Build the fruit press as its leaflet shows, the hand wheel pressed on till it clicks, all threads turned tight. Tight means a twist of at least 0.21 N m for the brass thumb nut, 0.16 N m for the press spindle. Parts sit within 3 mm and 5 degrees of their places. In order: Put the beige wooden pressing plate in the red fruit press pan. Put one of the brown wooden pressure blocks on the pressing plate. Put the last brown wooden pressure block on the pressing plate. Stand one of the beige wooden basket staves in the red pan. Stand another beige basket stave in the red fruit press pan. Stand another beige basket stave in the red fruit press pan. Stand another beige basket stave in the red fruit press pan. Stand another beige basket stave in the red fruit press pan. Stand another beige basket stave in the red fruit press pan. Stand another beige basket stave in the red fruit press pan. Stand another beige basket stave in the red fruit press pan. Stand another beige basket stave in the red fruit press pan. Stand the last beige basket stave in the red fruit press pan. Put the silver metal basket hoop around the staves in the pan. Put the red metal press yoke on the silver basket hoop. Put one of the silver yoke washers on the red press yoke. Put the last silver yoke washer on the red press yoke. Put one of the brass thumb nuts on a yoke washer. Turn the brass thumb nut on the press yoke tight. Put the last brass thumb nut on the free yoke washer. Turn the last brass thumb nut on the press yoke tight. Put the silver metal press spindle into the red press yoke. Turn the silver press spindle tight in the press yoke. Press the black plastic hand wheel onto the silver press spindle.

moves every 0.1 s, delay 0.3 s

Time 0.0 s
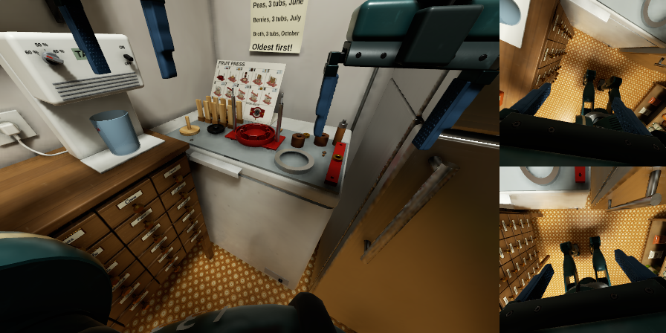C538 R538528303501600500596499471110e595487257 L457511322500600500596500471110e403482277 E517537

hold
R501495499
R501486498
R508481491500501500500
R519480480500502500500
R530482469500504500500e523501469
R537486461500505500500e529505462
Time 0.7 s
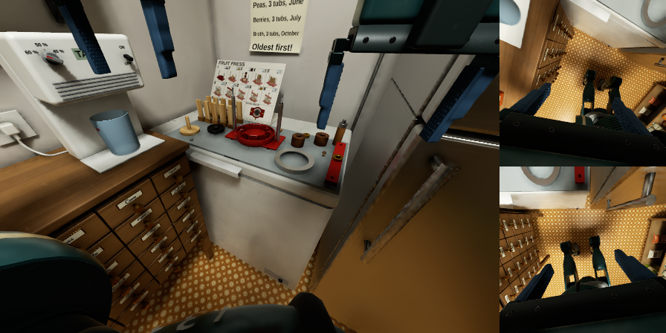C538 R539523301501600500596499471110e595486255 L457511322500600500596500471110e403482277 E517537

R536491461500504500500e529510463
R531497467500504501500e525512469
R522505477499503500500
R511513488
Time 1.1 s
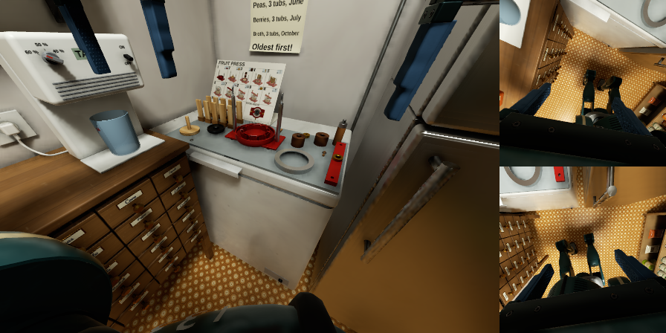C538 R552517288500600500594500466110e603487244 L457511322500600500596500471110e403482277 E517537

R504513496
hold
hold
hold
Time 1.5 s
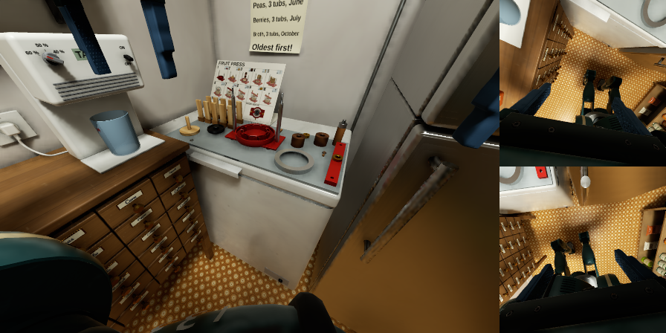C538 R560521279500600500593500463110e613493234 L457511322500600500596500471110e403482277 E517537

R500499500 L500499500
R500495500e500494499 L500495500e500495500
R499489500e500488499 L500489500e500489500
R499485500e500484499 L500485500e500484500
R500481500e500482500 L500481500e500481500
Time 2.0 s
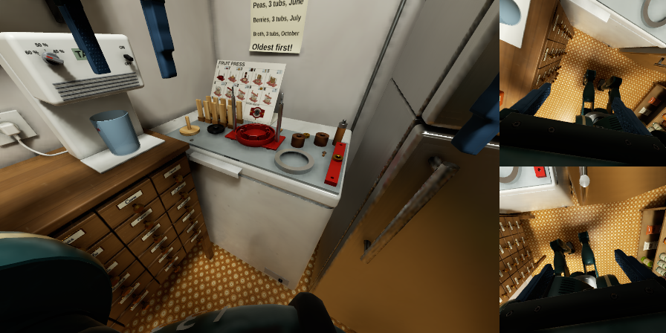C538 R560521279500600500593500463110e613493234 L457511322500600500596500471110e403482277 E517537

R500477500e500479500 L500476500e501479500
R500474500e499478500 L500474500e502478500
R500477500e499479500 L500478500e501479500
R500480500e500480500 L500481500e500480500
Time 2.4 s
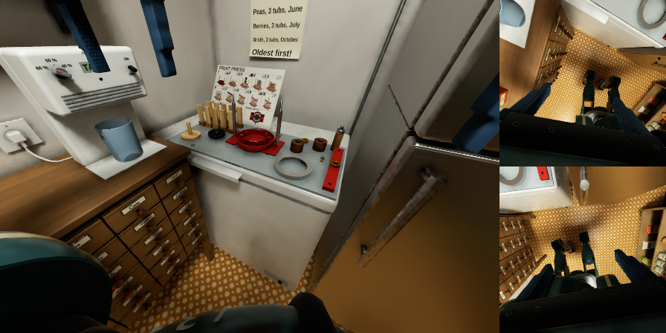C538 R560520279500600500593500463110e613493234 L457510322500600501596500471110e403482277 E517537

R500480500e501480500 L500480500e500480500
R500480500e500480500 L500479500e500480500
R500481500e501481499 L500481500e500480500
R500480500e500481500 L500481500e500480500
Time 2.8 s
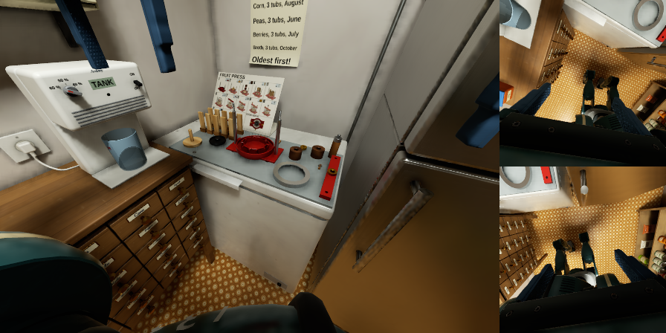C538 R560519279500600500593500463110e612494234 L457509322500600500596500471110e403483277 E517537

R500480500e501480500 L500480500e500480500
R500480500e500480499 L500480500e500480500
R500481500e500480499 L500481500e499481500
R500481500e500481500 L500480500e500480500
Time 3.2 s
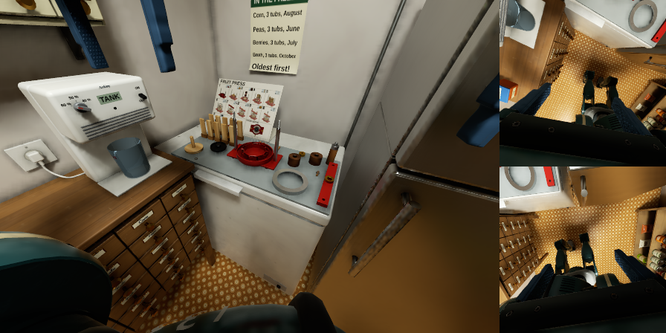C538 R560519279500600500593500463110e612494234 L457509322500600500596500471110e403483277 E517537

R500482500e501481500 L500481500e499481500
R500481500e501481500 L500481500e499480500
R500479500e500480500 L500480500e500479500
R500480500e500480499 L500480500e500480500
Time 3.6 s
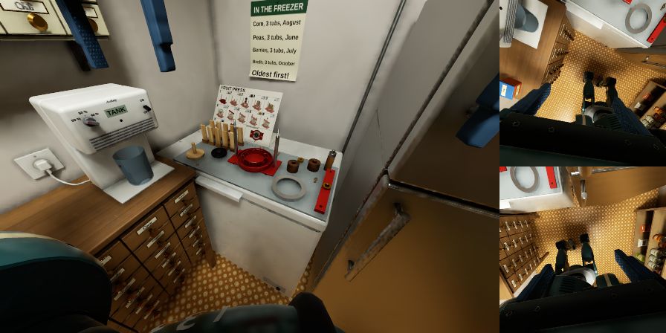C538 R560519279500600500593500463110e612493234 L457509322500600500596500471110e403483277 E517537

R500481500e500480499 L500481500e500480500
R500480500e500480500 L500481500e500480500
R500480500e500480500 L500480500e500480500
R500481500e501481500 L500481500e499480500
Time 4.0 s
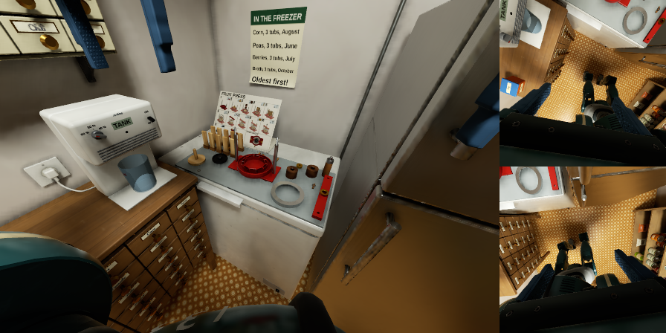C538 R560519279500600500593500463110e612492234 L457509322500600500596500471110e403482277 E517537

R500484500e502481499 L500484500e498481500
R500489501e502485499 L500489500e498485500
R500495501e501493500 L500494500e499493500
R500498500
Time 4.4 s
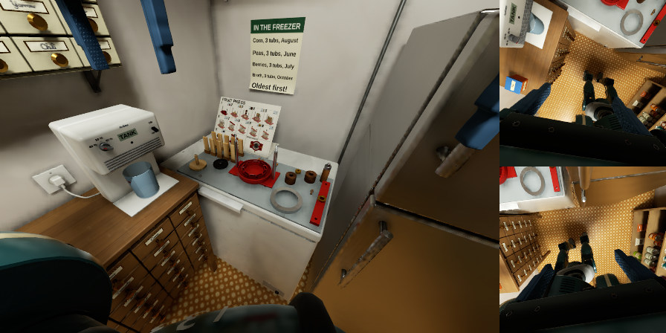C538 R560520279500600500593500463110e612494234 L457510322500600500596500471110e403483277 E517537

hold
hold
hold
B502499496
L500500500 B508498486
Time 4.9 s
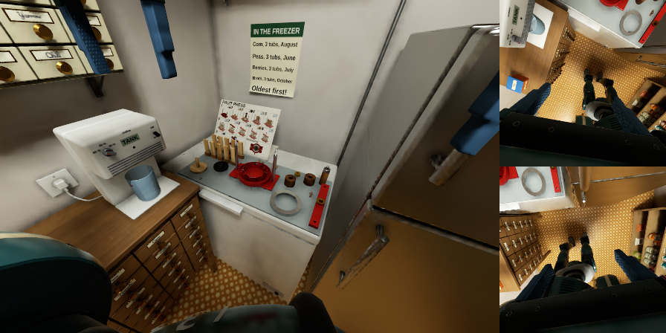C538 R560521279500600500593500463110e613493234 L457511322500600500596500471110e403482277 E517537

B517496472
B525493457
B532490445
B537488436
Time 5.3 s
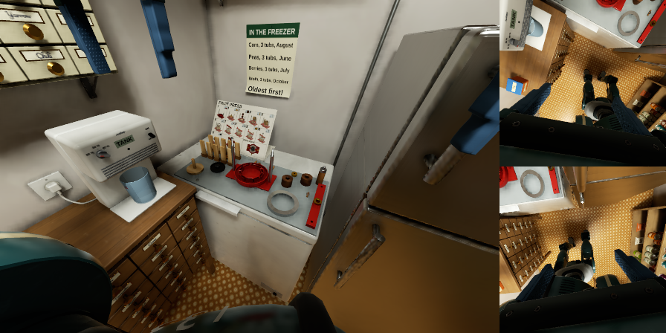C537 R560521279501600500593500463110e613493235 L457511322500600501596500471110e403482277 E517537

B540488432
B540488430
B539488432
B536488437
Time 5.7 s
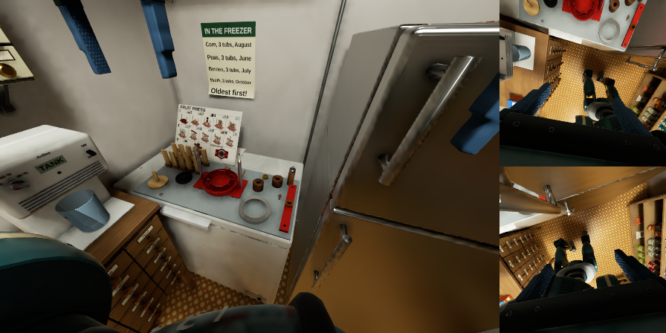C538 R560521279500600500593500463110e611493235 L457511322500600500596500471110e400482272 E517537

B532490445
B525493457
B517495469
B508497484
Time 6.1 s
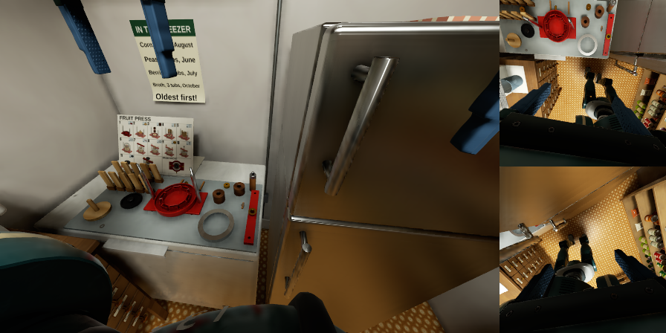C538 R560521279500600500593500463110e612493234 L457511322500600500596500471110e402482276 E517537

hold
hold
hold
hold
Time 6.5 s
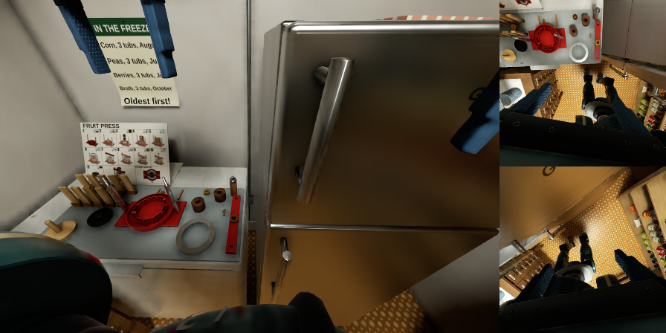C538 R560521279500600500593500463110e612493234 L457511322500600500596500471110e403482277 E517537

hold
hold
hold
hold
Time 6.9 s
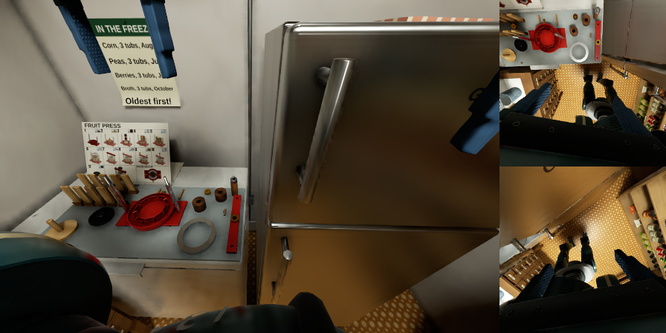C538 R560521279500600500593500463110e613493234 L457511322500600500596500471110e403482277 E517537

hold
E503499
E520496
E545490
E564486
E563486
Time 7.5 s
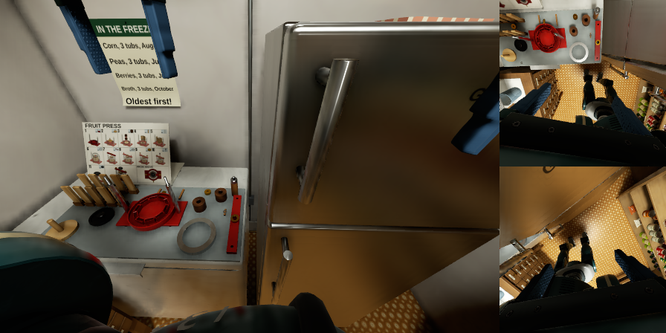C537 R561521278500600500592500461110e613493232 L459511323500600500595500469110e404482279 E518537

E543491
hold
hold
hold
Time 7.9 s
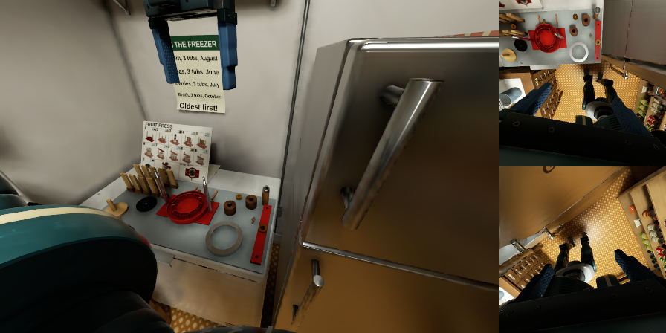C534 R570522261500600500579500439110e609494203 L483512329500600500585500447110e418483300 E533534

hold
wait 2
L498493501500499500500
L495489502500498500460
L486498506500495500460
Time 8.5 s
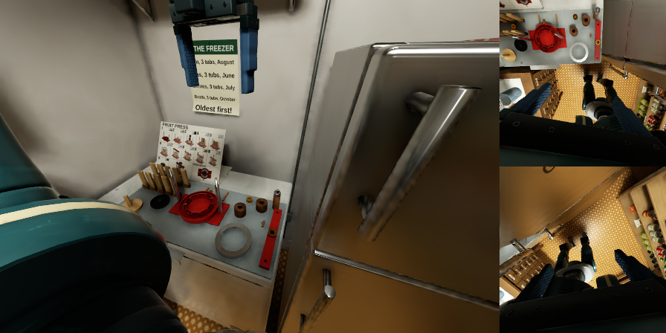C534 R571522259500600500578500437110e608494200 L485512330500600500583500444110e420483303 E534534

L475512511500491500460
L465525516500487500460
L460534518500485500460
L458538519500484500462e467527496
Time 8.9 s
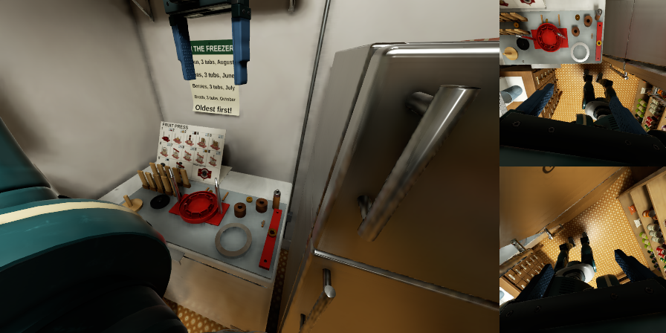C534 R571522259500600500578500437110e608494200 L481511332500600500586500450091e416486303 E534534

L458538520500484500500e471520486
L457538519500484501500e474519485
L456538519500484501500e476521487
L456539520500483500500e477525490
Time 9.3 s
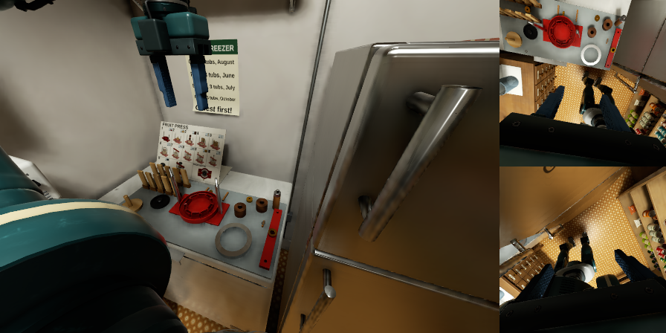C534 R571522259500600500578500437110e608494200 L463526340501600500596499471055e402497300 E534534

L457539520500483500500e482517487
L456538520501483501500e487511486
L456537520501483501500e489511488
L456538521500483501500e492510492
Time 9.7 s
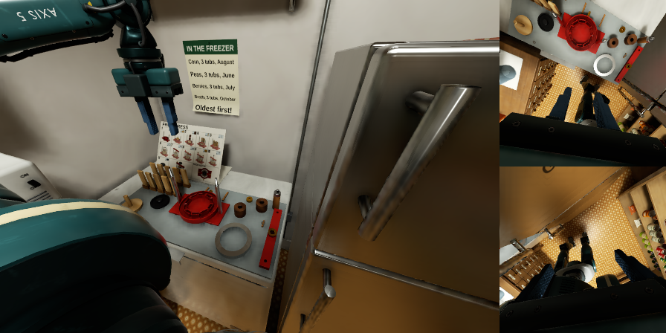C534 R571522259500600500578500437110e608494200 L444543348501600500600499496040e392507295 E534534

L455538521500483501500e494508495
L455538521501483501500e496507498
L454538521501483501500e497507502
L455538521501483501500
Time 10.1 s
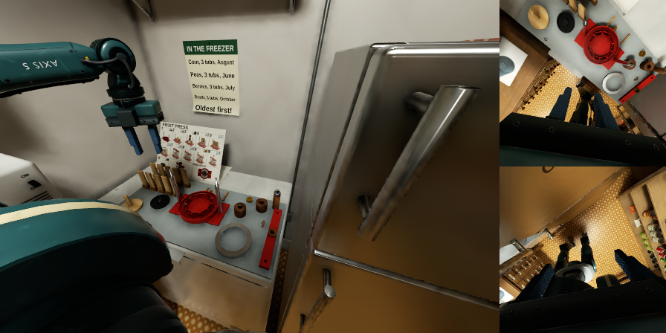C534 R571522259500600500578500437110e608494200 L425560357501600500598500521040e388512292 E534534

L455538521500483500500
L454538521500483500500
L454538521501483501500
L454538521501483501500
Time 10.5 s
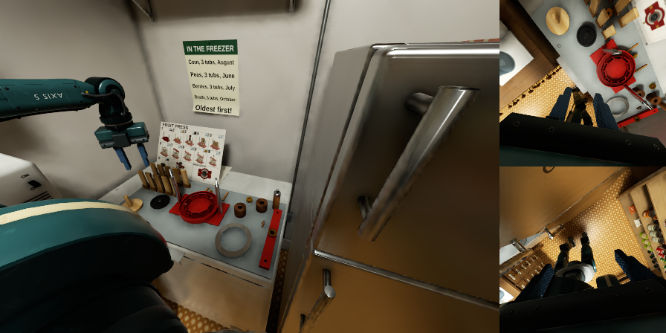C534 R571522259500600500578500437110e608494200 L405578366500600500589500545040e387516295 E534534

L454538521501483501500
L454538521501483501500
L455539521501483501500
L461541518500485501500
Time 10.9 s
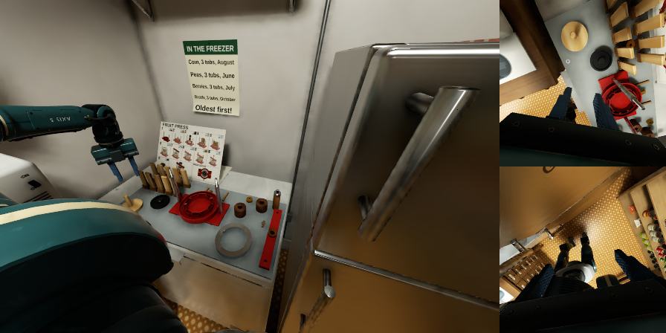C534 R571522259500600500578500437110e608494200 L385595375501600500575500566040e387526303 E534534

L470540514500489501500
L483533508501494501500
L493523502
L497511500501499500500
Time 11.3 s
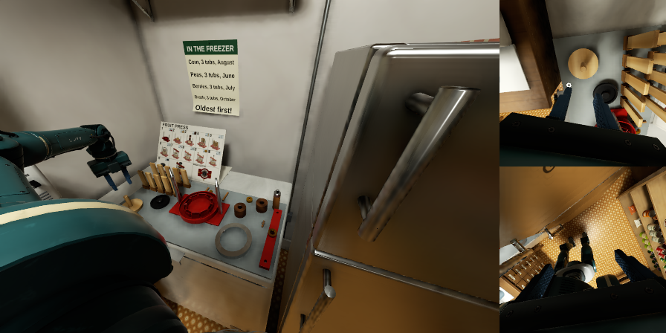C534 R571522259500600500578500437110e608494200 L370611382500600500559500580040e390540312 E534534

hold
hold
hold
hold
